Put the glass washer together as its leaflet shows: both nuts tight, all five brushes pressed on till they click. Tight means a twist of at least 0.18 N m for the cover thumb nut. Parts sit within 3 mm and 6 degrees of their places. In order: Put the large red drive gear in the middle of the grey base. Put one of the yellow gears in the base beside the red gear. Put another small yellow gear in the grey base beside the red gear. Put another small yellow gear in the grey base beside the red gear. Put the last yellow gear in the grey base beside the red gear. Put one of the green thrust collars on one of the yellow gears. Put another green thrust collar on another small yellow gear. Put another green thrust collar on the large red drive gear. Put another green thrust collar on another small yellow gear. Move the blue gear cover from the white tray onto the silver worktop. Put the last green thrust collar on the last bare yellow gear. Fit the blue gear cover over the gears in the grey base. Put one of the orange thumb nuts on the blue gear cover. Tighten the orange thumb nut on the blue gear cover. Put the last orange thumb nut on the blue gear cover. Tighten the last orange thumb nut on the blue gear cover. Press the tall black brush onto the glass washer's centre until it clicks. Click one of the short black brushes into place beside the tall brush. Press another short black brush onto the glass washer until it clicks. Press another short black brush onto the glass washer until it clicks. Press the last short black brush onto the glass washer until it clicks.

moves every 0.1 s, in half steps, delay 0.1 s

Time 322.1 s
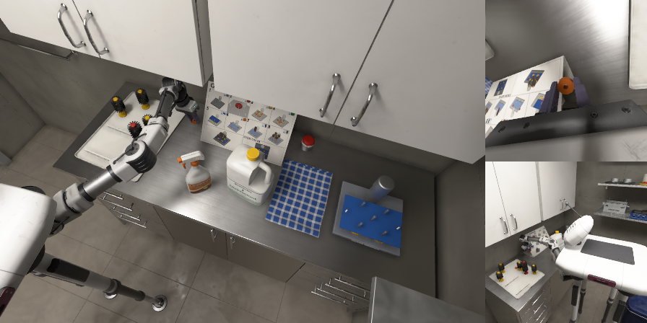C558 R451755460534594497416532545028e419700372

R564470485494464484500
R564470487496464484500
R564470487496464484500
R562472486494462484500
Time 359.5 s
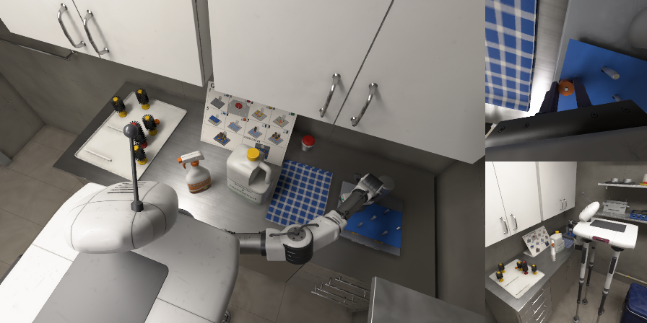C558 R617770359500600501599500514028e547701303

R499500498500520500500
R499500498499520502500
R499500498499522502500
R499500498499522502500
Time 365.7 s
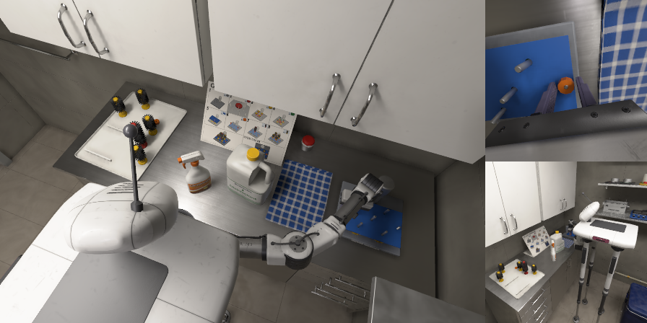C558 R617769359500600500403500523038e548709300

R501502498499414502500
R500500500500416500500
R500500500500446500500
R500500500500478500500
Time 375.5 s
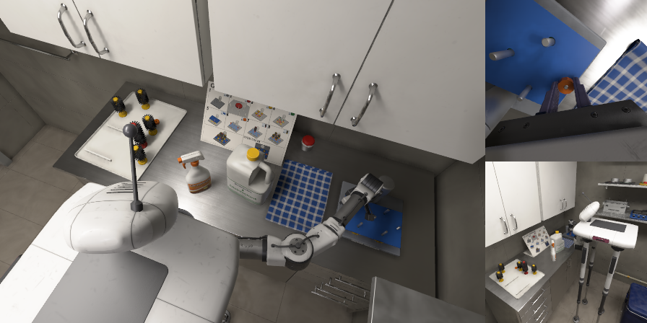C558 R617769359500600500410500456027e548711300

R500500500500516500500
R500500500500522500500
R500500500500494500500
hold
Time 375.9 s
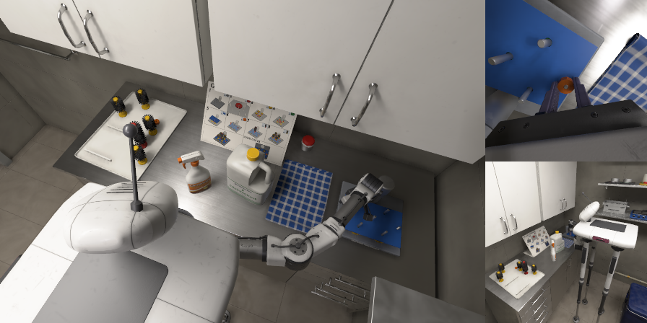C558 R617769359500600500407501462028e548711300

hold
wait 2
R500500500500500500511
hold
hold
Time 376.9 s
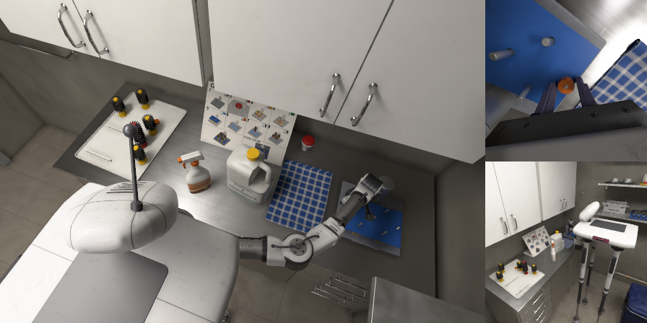C558 R617769359500600500412500453038e548712300

R501500498499412502500
R502500501500428500500
R500502500500462500500
hold
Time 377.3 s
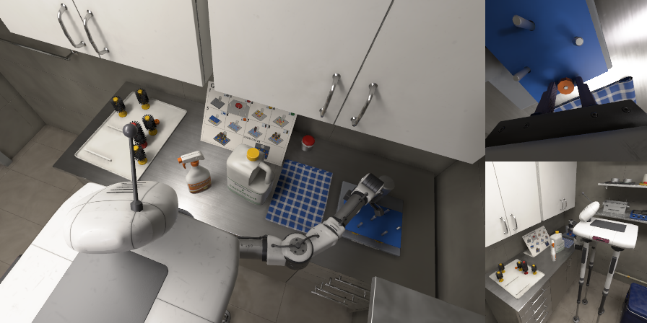C558 R617769359500600500448500414038e548712300

hold
R500498500500500500482
hold
hold
hold
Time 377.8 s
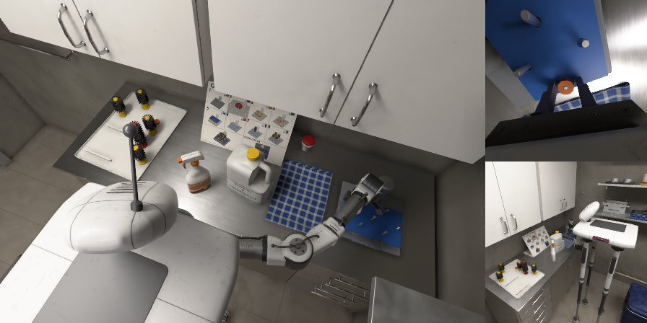C558 R617769359500600500453499412037e548712300

hold
hold
R500500500500518500500
R500500500500552500500
R500502500500580500500e500494500
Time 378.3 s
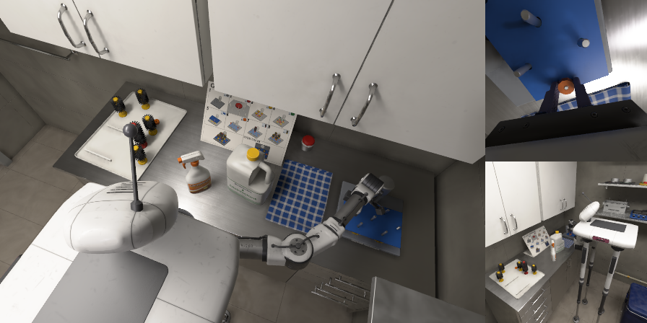C558 R617769359500600500450500413029e548712300

R500502500500590500500
R500500500498578499500
R500500500500554500500
R500500500500536500500
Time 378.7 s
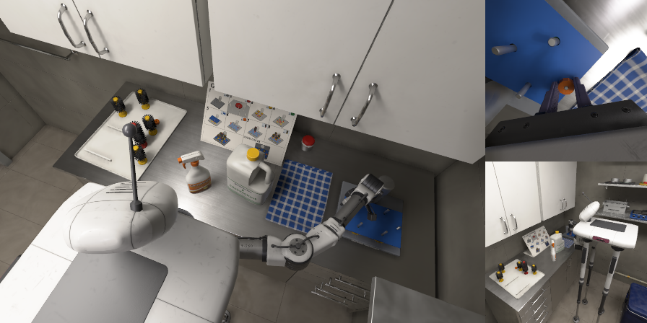C558 R617769359500600500415500448028e548712300

R500500500500532500500
R500500500500492500491
hold
hold
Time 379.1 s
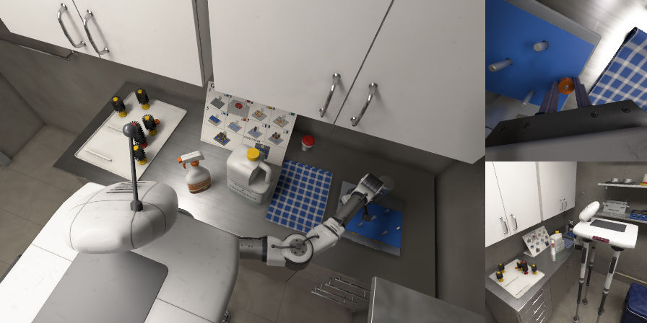C558 R617769359500600500406500466028e548712300

hold
hold
R500500500500508500500
R500500500500516500500
R500500500500500500500
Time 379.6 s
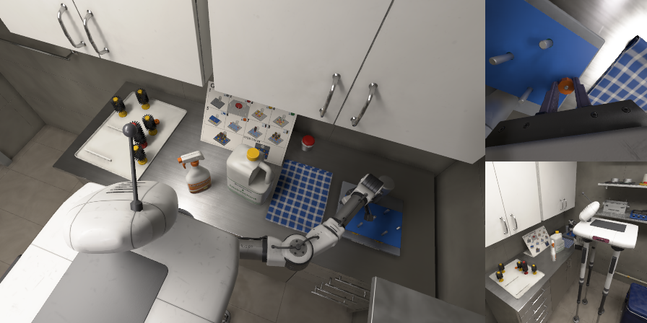C558 R617769359500600500408500461028e548712299

hold
hold
hold
hold
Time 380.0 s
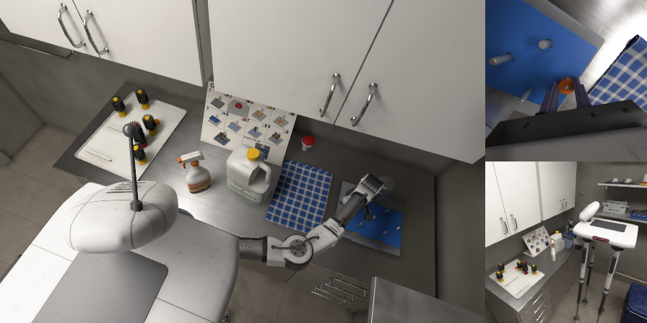C558 R617769359500600500408500461028e548713299

R500500500500500500510
hold
hold
hold
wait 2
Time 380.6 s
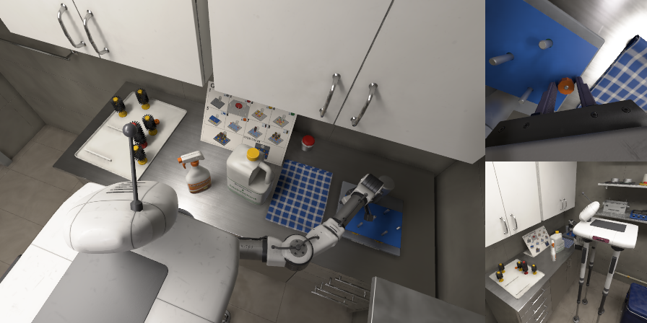C558 R617769359500600500408500461038e548713299

hold
R500500500500478500500
R500500500500444500500
R500500500500420500500e501502502
R500500500500412500500
R500500500500432500500
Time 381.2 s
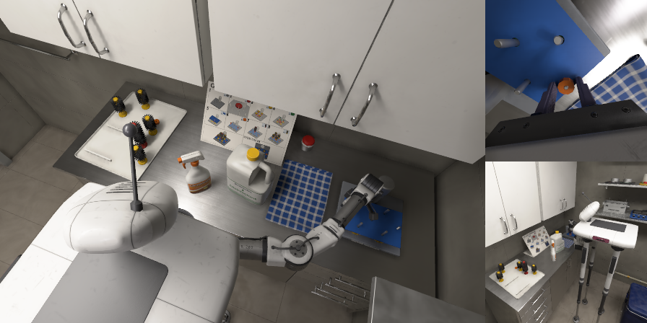C558 R617769359500600500425500434038e548713299

R500500500500466500500
hold
R500500500500500500483
hold
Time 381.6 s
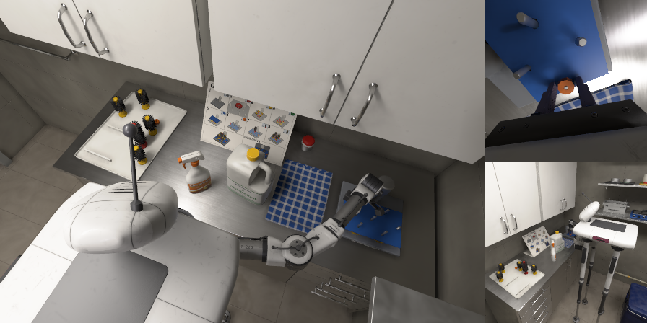C558 R617769359500600500448500414038e548714300

hold
hold
hold
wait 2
R500500500500520500500e501494502
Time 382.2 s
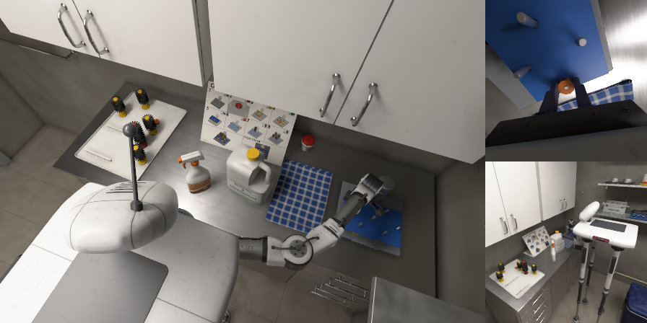C558 R617769359500600500448500414029e548714300

R500500500500548500500
R500500500500572500500
R500500500500580500500e500494500
R500500500500566500500
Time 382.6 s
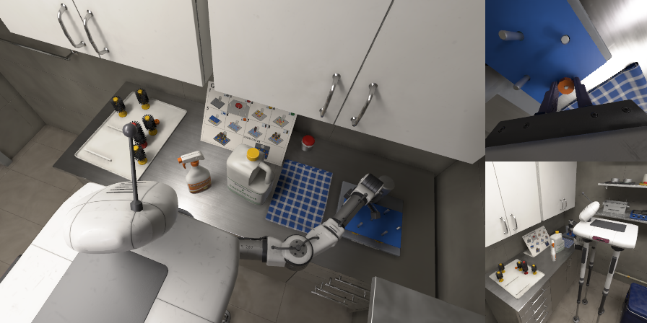C558 R617769359500600500422500437029e548713299

R500500500498542501500
R500500500499524502500
R501500498500520500500
R500500500500498500492
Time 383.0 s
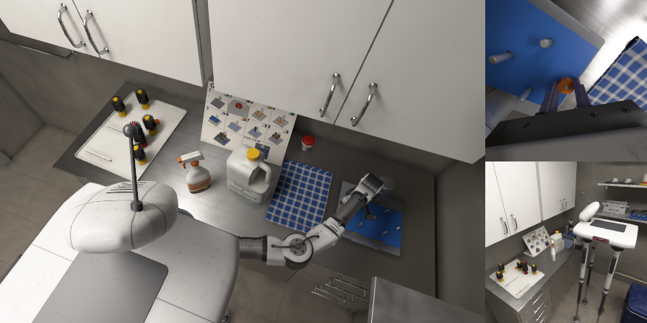C558 R617769359500600500408500461028e548712300

hold
hold
hold
hold
R500500500500508500500
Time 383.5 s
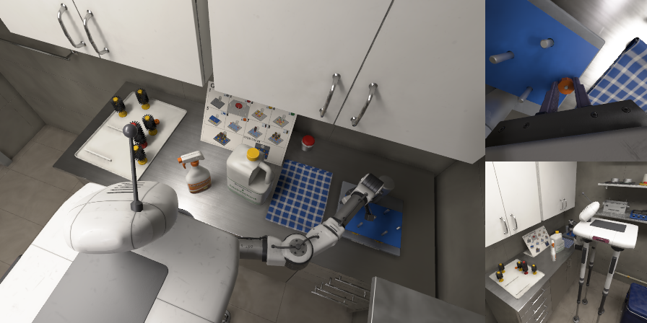C558 R617769359500600500409500459027e548713300

R500500500500518500500
R500500500500524500500
R500500500500494500500
R500500500500484500500
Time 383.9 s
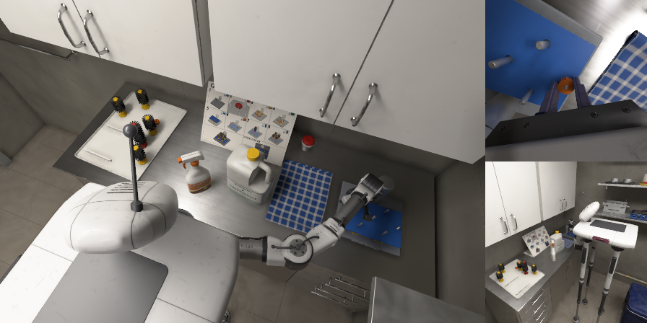C558 R617769359500600500406500467028e548713300

hold
hold
hold
R500500500500500500511
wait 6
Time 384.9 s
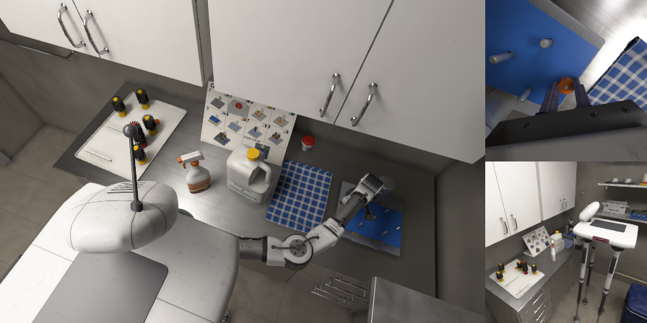C558 R617769359500600500409500459027e548713300

hold
hold
hold
R500500500500482500500
R501500498500448500500
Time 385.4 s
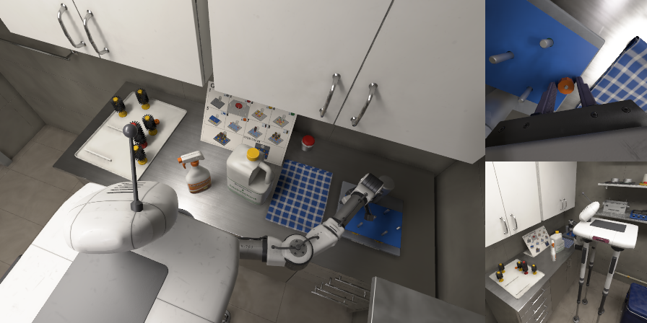C558 R617769359500600500409500459038e548713300

R501500498500422500500e500498500
R500500500500412500500
R500500500500430500500
R500500500500462500500
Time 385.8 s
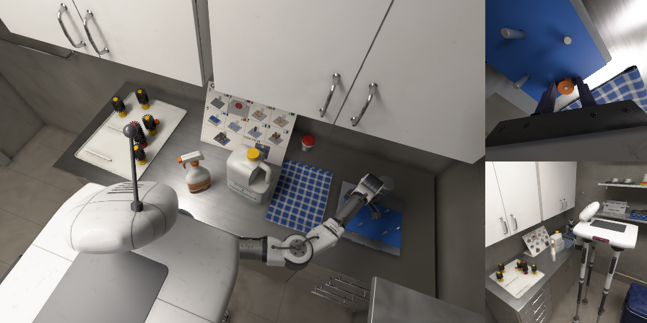C558 R617769359500600500436500423038e548713300

hold
hold
R500502500502500501482
hold
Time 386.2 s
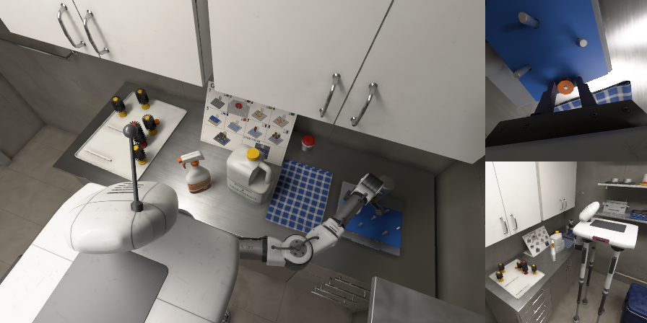C558 R617769359500600500450500413038e548714300

R500500500
hold
hold
hold
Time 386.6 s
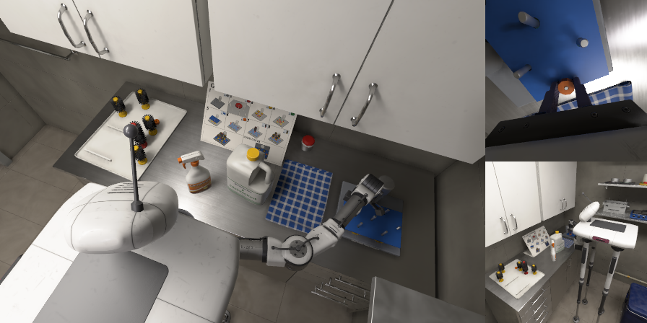C558 R617769359500600501450501413029e548714299

R498500499498510499500
R498500499498526499500
R500500500499540502500e499492504
R501500498499546502500
R501500498500538500500
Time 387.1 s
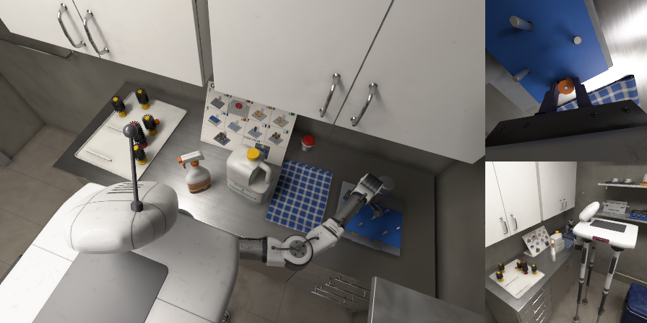C558 R617769359500600500439500421029e548714300

hold
hold
hold
R500500500498508499500
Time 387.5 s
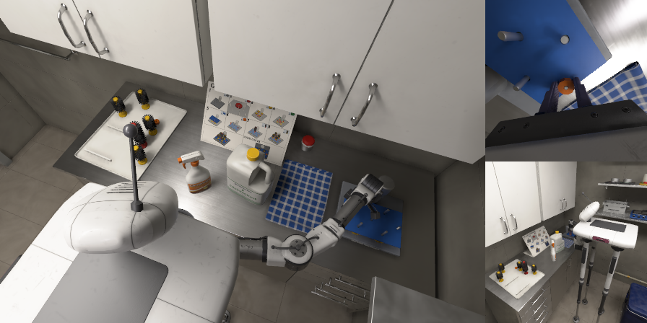C558 R617769359500600500427500432029e548713299

R500500500498516499500
R500500500500520500500
R500500500500520500500
R500500500500520500500
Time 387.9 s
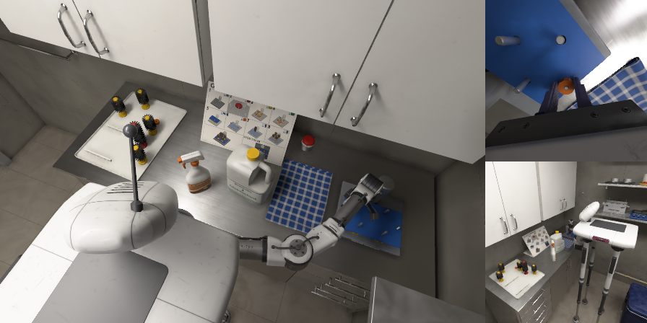C558 R617769359500600500421500438029e548713300

R500500500499518502490
hold
R500500500500504500500
hold
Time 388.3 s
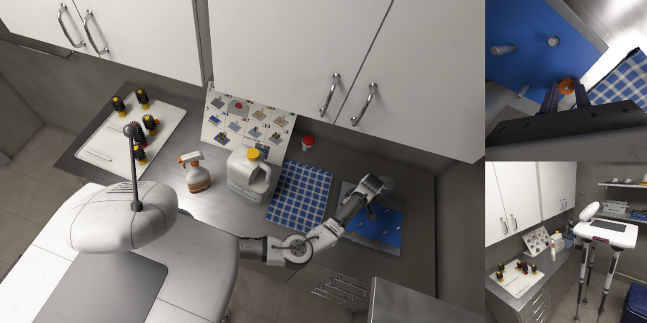C558 R617769359500600500415500448028e548713300

hold
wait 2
R500498500500500500511
hold
hold
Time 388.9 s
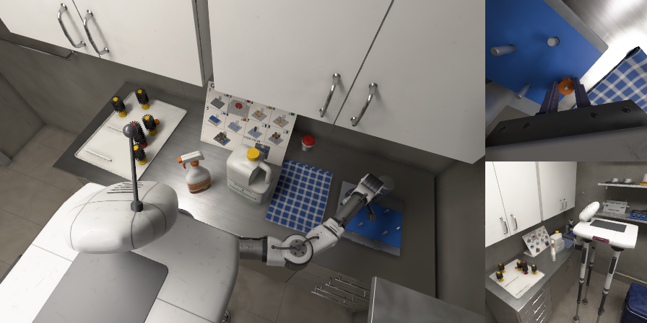C558 R617769359500600500414500449027e548713300

hold
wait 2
R500502500500480500500
R500500500500448500500
R500500500500422500500e501498502
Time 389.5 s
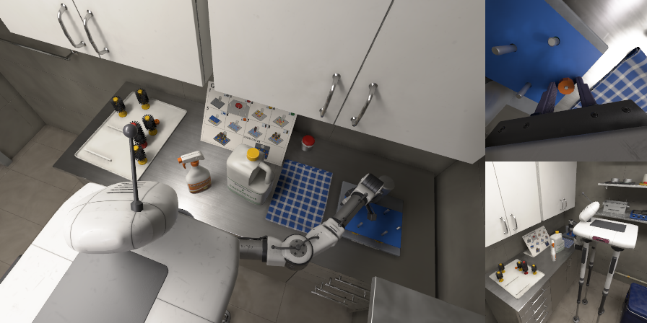C558 R617769359500600500417500445038e548713300

R500500500500412500500
R500500500502428501500
R500500500502462501500
hold
